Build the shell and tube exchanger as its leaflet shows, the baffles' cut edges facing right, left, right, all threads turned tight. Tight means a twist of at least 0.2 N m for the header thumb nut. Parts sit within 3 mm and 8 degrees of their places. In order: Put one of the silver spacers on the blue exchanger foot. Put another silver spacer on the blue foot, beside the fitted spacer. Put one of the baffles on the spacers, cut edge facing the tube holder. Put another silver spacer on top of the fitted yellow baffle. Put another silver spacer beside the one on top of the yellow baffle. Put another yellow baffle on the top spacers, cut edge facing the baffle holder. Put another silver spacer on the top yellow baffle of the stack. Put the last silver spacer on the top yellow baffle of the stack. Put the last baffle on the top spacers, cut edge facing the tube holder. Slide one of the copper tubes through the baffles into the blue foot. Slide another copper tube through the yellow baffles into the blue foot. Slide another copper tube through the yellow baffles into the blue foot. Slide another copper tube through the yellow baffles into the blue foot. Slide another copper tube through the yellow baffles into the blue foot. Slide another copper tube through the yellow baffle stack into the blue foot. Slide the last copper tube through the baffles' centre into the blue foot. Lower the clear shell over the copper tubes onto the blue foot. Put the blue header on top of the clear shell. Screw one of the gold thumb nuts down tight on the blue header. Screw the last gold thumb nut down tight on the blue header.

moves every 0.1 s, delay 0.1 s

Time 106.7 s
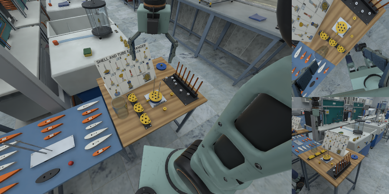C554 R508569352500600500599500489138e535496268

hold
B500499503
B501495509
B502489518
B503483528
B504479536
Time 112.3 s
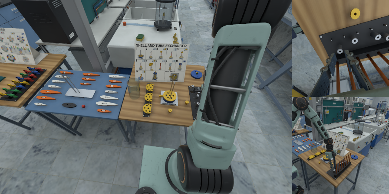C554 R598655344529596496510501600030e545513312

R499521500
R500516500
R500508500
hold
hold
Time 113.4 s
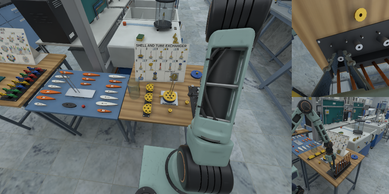C554 R598663344529596496510501600018e546519318

hold
hold
R500491500
R499479501
R492466504
R483458508
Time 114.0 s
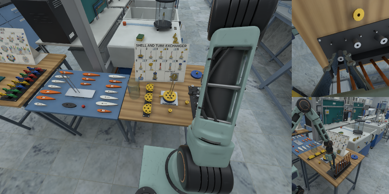C554 R598658344529596497510500600018e545516315

R471457514
R461459519e475484473
R455460521e476487475
R454461522e482489478
R455460522
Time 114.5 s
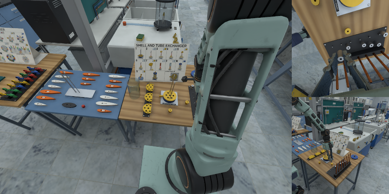C554 R579633353529596497510500600018e533504296

R455461522
R456461521
R456462521
R459464520
R464471518500500500500
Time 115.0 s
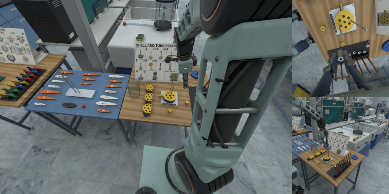C554 R554612364529596497510500600018e528502290

R474488513
R484504508
R493507504
hold
hold
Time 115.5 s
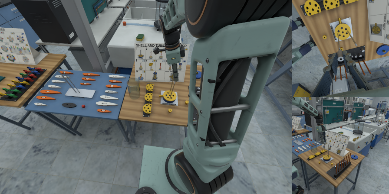C554 R545608369530595497510500599018e526503292

hold
R500501500
R500503500
R500504500
R500504501
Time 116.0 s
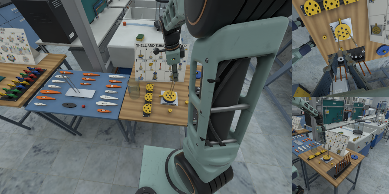C554 R545609369529596497510500599018e526503292

R500505501
R500505500
R500505500
R500505500
R500500500
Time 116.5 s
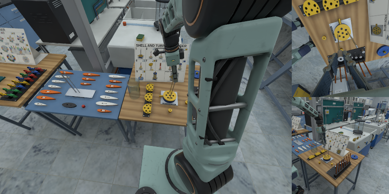C554 R545611369530595497510500599018e525504294

hold
hold
hold
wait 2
R500498500
R499495500
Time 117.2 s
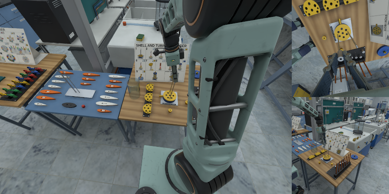C554 R545610369529596497510500599018e525503293

hold
hold
R500500500
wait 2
R501502500
R501504500
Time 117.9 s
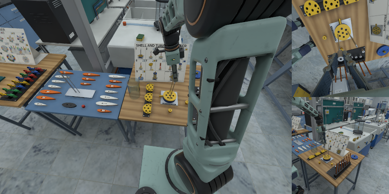C554 R544610369529596497510500599018e526503293

R500505500
R500505500
R500505500
R500505500
hold
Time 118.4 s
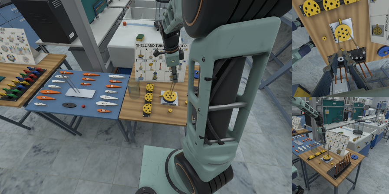C554 R544612369529596497510500599018e525504294

hold
hold
R501508500
R500518500
R500530501
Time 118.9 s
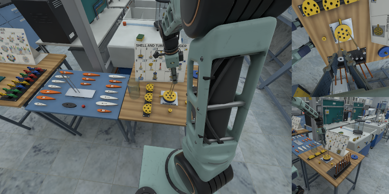C554 R544616369530595497510500599018e524505295

R500539501
R501542500
R501544500
R500545501
R500543500
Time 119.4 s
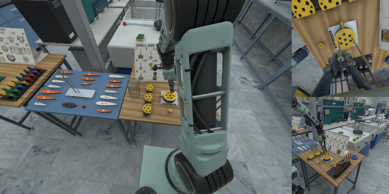C554 R545639369530595496510501599018e520512307

R500538500e492517520
R500531500e493515516
R500521500e496511512
R500514500500500501511e498507508
R500507500
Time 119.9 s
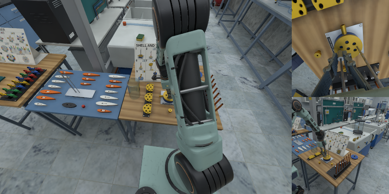C554 R544655369529596496510501599020e517520316

hold
R500500500
hold
hold
R500491500
R500480500
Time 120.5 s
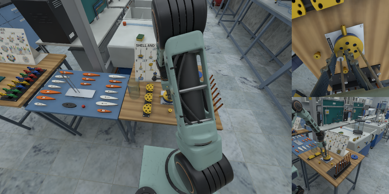C554 R545654369529596497510501599029e517519315

R500466500500497500500
R500454500500494500500
R500446500500492500500
R500442500500492500500
R501439501499491499500
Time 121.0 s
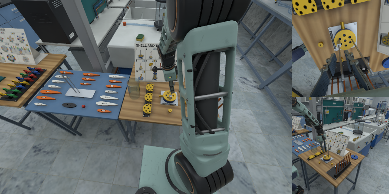C554 R544628369529596500499500600029e524507299

R504440501499490499500
R512447502499488500500
R522460503500486500500
R535488505500486500500
R543515505499487499500
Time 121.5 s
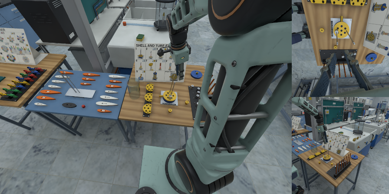C554 R554605371528596507475500597029e532500287

R544534505499488499500
R542542505500490500500e506509523
R542546504501491500500
R541546505501491500500
R541546504501492500500
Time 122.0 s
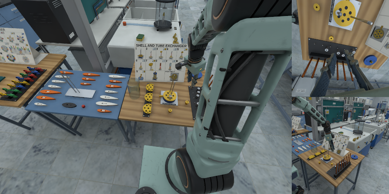C554 R575625373526596511459501591029e536504296

R540545504501492499500
R538543504501492499500
R533538504501492500500
R525529503501494500500
R517519502501496500500
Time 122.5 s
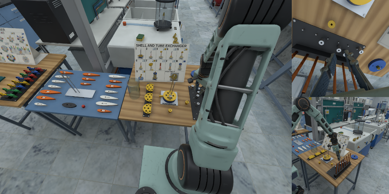C554 R596649375524596515445501584029e551515313

R508509501
hold
hold
hold
R500506500
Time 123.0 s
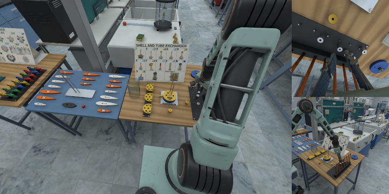C554 R598651375524596516444500583029e553517315

R500513500
R500520500
R500524499
R500522500
R500516500
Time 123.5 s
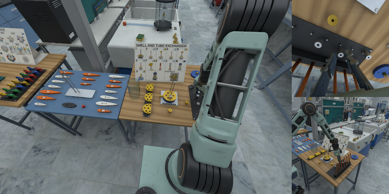C554 R598661375524596516444500583029e554523321

R500508500
hold
hold
R500500500500500500480
hold
hold
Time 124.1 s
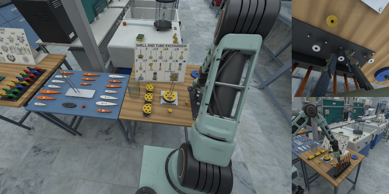C554 R598663375524596516444500583022e555524322

hold
hold
hold
hold
hold
R500491500
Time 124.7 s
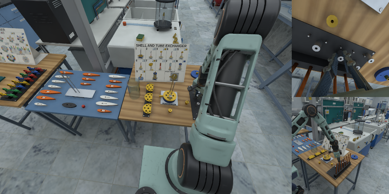C554 R598663375524596516444500583018e555524322

R499480500500501500500
R493467501500505500500e482483486
R485459502500510500500e472481484
R472457505499513500500e466482484
R462458507499514499500e463485485
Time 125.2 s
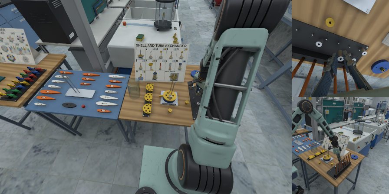C554 R594647376526596514453500588018e545515314

R456459509499515499500e465487484
R455459508499515500500e469490484
R456460508499515500500
R456460508500515500500
R456460508500515500500
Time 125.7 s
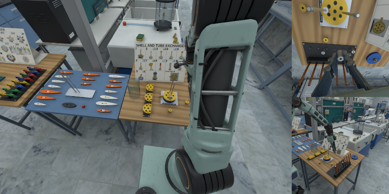C554 R570625380529596506479500598018e529509304

R457461508499514500500
R460464508499513500500
R464471507499513500500
R475488505500511500500
R486504503500508500500
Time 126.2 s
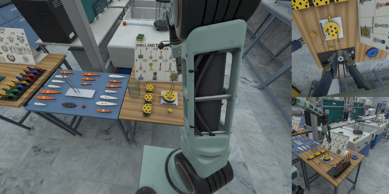C554 R548606384530595499504500600018e522509303

R495508501500505501500
hold
R500500500500500500500
hold
hold
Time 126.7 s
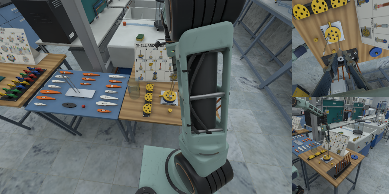C554 R546608384529596497510500599018e521510304

R500502501
R500504501
R500505500
R500505500
R500505500
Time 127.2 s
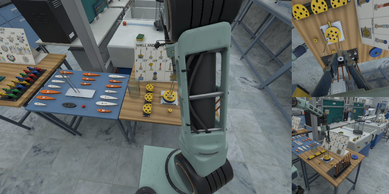C554 R546610384530595497510500599018e521511305

R500505500
R500504500
R500504500
hold
hold
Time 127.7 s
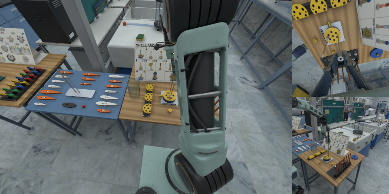C554 R546612384530595497510500599018e520511306

R500500500
hold
R500501500
R500508500
R501517500
R501529500
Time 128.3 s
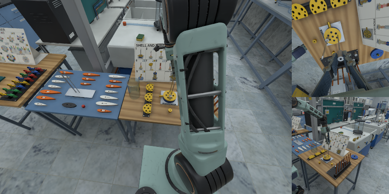C554 R546614385530595497510500599018e520512307

R501547500e492514516
R500553501e491517519
R500544500e493516518
R501544500
R500545500
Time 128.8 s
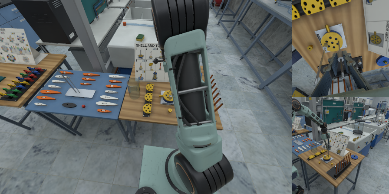C554 R546639384530595496510501599018e516521316

R500538500
R500530500
R500521500
R500515500500500500511
R500508500
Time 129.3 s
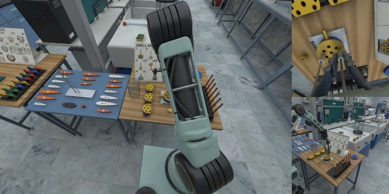C554 R546654384530595497510500599019e515528323

hold
hold
hold
hold
R500491500
R500480500
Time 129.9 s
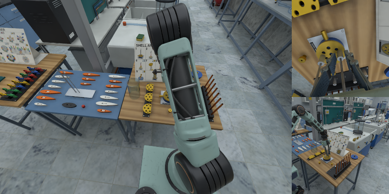C554 R546654384530595496510500599029e515528322

R500467500
R500456500e503480481
R500447500e504478477
R500443500e506478477
R500441500e507480478
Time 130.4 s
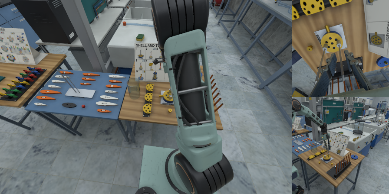C554 R546629384530595497510500599029e518516311

R498443499499502500500e506484480
R493448495499508499500
R487457491499515498540
R480480485499522497540
R474504482498527496540
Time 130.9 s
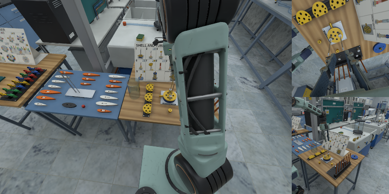C554 R541604380530595491530500595040e518510303

R472522480497530495534
R472533479496530496500
R473538479496530497500
R472542479497530497500e479522517
R472543479497530498500e481523516
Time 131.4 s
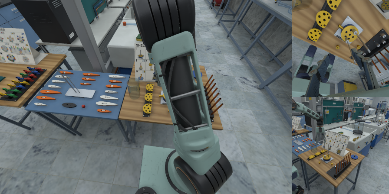C554 R526622368526592469577499563074e507520310

R471543479496530498500
R472542479496530499500
R472541480496530499500
R474539480496529500500
R476536483497526500500
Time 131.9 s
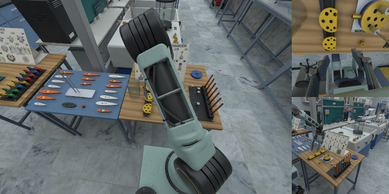C554 R510645357506588453599499512074e500532319

R481527487498520500500
R487518491498513501500
R494509495499506501500
hold
R499499500
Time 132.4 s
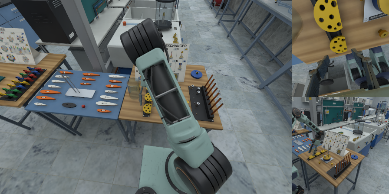C554 R505654352496586450599499490074e499536321

hold
R500501500
R500506500
R500513500e496508504
R500520501e495513507
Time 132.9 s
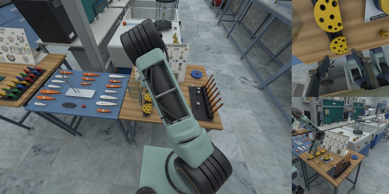C554 R504656352496587450600499490074e499537322

R500524501e496515508
R500521500
R500515500
R500508500
hold
